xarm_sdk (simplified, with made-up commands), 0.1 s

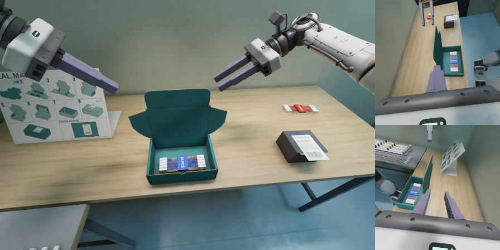R 605 -99 1056, -9 81 -57, 99 14 3, 45. L 484 204 1109, 25 -62 -74, -96 -27 -10, 0. Base. Head 1 46. Camera 154 2 1314, 69 1 -72, 2 -100 0
right.set_servo_cartesian([604.6, -99.2, 1055.8, 176.9, -55.0, 100.4])
right.set_gripper_position(297)
left.set_servo_cartesian([484.2, 203.9, 1108.6, -172.6, -41.4, -79.1])
left.set_gripper_position(0)
base.move(0.0, 0.0, 0.0)
head.move(1.1, 46.0)

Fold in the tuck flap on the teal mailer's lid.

right.set_servo_cartesian([602.6, -100.8, 1058.2, 176.4, -55.0, 100.7])
left.set_servo_cartesian([481.7, 203.3, 1110.3, -172.2, -41.4, -79.3])
left.set_gripper_position(24)
base.move(-37.4, 1.5, -3.2)
head.move(1.2, 45.8)
